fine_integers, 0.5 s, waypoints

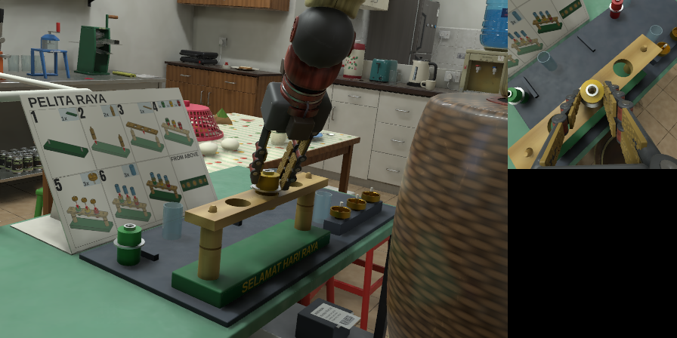R 455 -7 183, 46 -31 -83, -56 -83 0, 38. Camera -76 680 410, 62 -75 -25, -75 -65 9
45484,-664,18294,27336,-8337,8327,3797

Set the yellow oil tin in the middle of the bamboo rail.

45500,-698,17492,27343,-8336,8335,2862
